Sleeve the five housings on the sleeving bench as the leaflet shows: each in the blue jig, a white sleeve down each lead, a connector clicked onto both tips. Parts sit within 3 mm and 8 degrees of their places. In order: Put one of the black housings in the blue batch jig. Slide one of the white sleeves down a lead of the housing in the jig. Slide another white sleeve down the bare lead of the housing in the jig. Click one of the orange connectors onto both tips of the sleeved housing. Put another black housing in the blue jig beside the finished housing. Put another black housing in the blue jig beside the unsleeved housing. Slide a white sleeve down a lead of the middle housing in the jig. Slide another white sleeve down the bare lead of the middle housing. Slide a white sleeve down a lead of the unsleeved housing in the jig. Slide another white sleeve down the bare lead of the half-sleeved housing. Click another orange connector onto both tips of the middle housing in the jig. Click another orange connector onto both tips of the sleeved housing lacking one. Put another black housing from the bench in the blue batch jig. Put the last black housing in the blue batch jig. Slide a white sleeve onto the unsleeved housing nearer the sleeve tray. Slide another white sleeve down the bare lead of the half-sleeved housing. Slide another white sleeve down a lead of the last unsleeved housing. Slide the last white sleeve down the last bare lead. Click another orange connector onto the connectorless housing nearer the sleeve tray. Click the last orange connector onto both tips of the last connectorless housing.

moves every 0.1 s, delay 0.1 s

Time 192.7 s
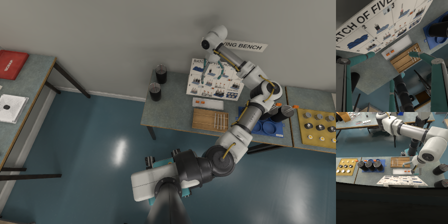C569 R565717394506598480530479407116t500435699i556532699m445532699e606652328

B504517517
hold
hold
hold
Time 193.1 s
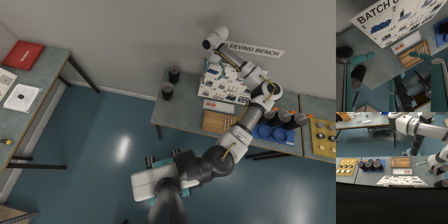C569 R567717395507598480530479407116t500435699i556532699m445532699e609652328

hold
hold
hold
hold
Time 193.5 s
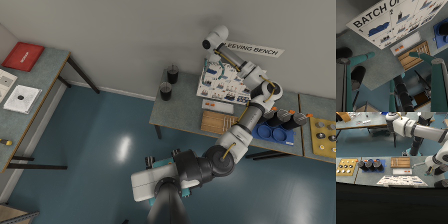C569 R565718395506598480530480407116t500435699i556532699m445532699e604652328

hold
hold
hold
R495499498500504500500
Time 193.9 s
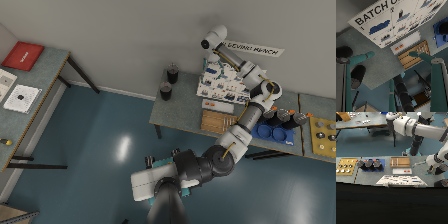C569 R564717395506598480530480407116t500435699i556532699m445532699e604652328

R490500498501509500500
R480501498502517500500
R471502498503525500500
R461503498503533500500
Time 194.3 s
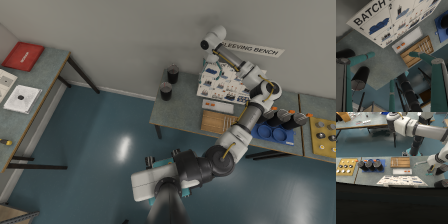C569 R560718395504598481518481404116t500435699i556532699m445532699e604652328

R455504498504539500500
R452504498504542500500
R451504497504543499500e492503506
R450504497504543499500e490500508
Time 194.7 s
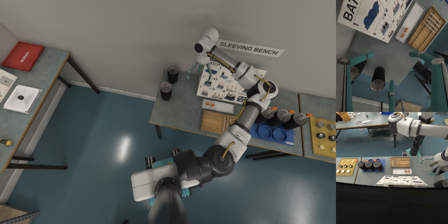C569 R545719395497599486474485405116t500435699i556532699m445532699e602653330

R449504497504544498500
R449504498504544498500
R449504498503544498500
R449505498503544497500
